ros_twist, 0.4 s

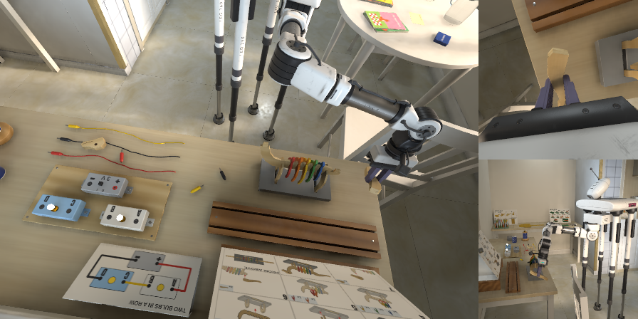R 844 16 822, 24 -11 -97, -53 -85 -4, 21. Base. Camera 914 -536 1432, -41 24 -88, 38 92 8

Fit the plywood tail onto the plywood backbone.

twist: {linear: {x: -0.008, y: 0.008, z: 0.049}, angular: {x: -0.03, y: -0.63, z: -0.41}}
gripper: {position: 0.000}
cmd_vel: {linear: {x: 0.000, y: 0.000}, angular: {z: 0.000}}
